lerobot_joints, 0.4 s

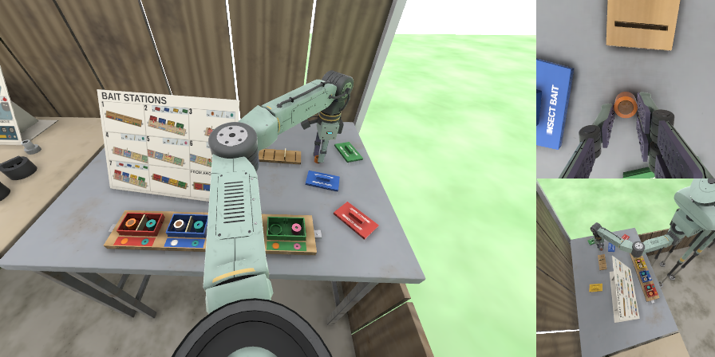R joints -4 96 88 65 -94 -95 41, 790 -305 33, 0 0 -100, 98 -21 0, 24. Torso joints 611. Base. Camera 235 -14 522, 69 -12 -72, -17 -98 0
{"j1.pos": -4.4, "j2.pos": 95.8, "j3.pos": 87.6, "j4.pos": 65.2, "j5.pos": -94.2, "j6.pos": -94.5, "j7.pos": 40.9, "grip.pos": 20, "t1.pos": 611.5, "forward.pos": 0.0, "left.pos": 0.0, "turn_left.pos": 0.0}

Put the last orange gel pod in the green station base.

{"j1.pos": -4.3, "j2.pos": 96.2, "j3.pos": 87.2, "j4.pos": 65.0, "j5.pos": -94.5, "j6.pos": -95.1, "j7.pos": 41.0, "grip.pos": 16, "t1.pos": 611.6, "forward.pos": -0.1, "left.pos": 0.0, "turn_left.pos": 0.0}
